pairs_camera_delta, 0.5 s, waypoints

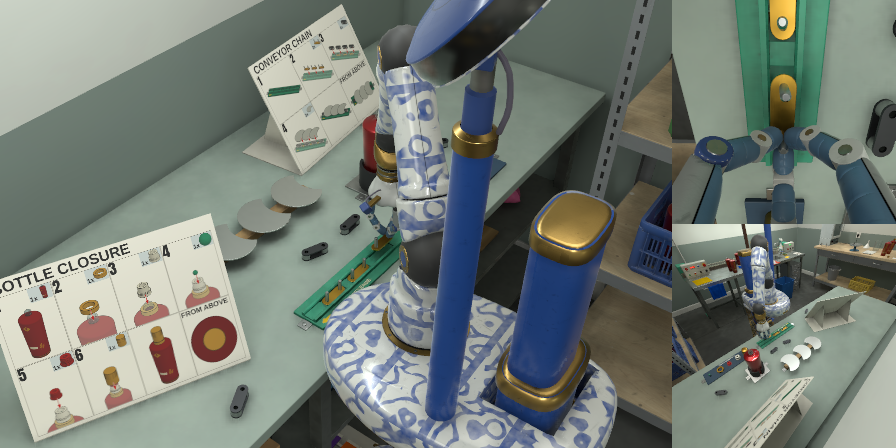R 115 12 1854, 0 78 63, -39 -58 71, 3, tips 0 -10 146, 7 4 147, -8 4 146. Base. Camera 1253, 0 -77 -64

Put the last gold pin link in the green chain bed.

position x=+1 y=+15 z=+12 rotation rx=+1.5 ry=-2.2 rz=+0.3 grip=-3 thumb thumb_x=+0 thumb_y=+8 thumb_z=-4 index index_x=-9 index_y=-7 index_z=-6 middle middle_x=+10 middle_y=-6 middle_z=-6 | base forward=+0 left=+0 turn_left=+0.0
